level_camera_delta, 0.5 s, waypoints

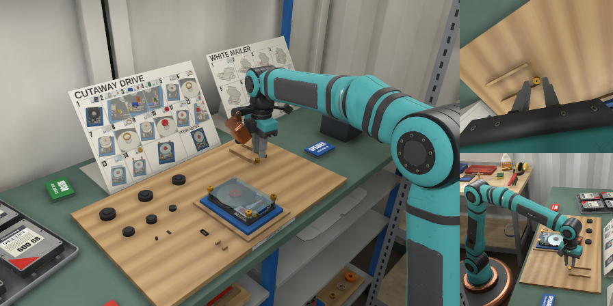R 96 592 1021, 0 100 0, 49 0 -87, 25. Base. Camera 647, 1 51 86, 100 -1 0

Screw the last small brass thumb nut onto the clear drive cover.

R499522500500500500500 B500500500
